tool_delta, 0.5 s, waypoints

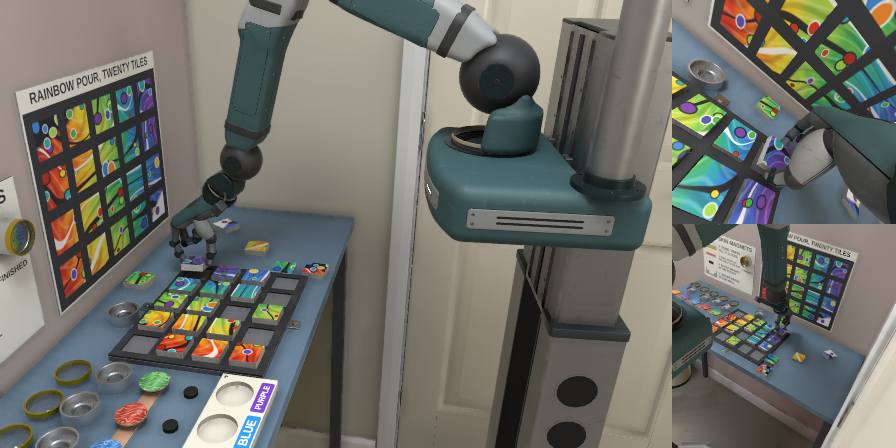R -265 548 1031, 5 100 -1, -95 5 30, 26, tips 15 19 124, 15 75 125, 7 45 63. Base. Camera 593, 1 41 91, 100 -2 0

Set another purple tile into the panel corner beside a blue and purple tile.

R501497513501501501485t499510498i501490498m500500500 B500500500
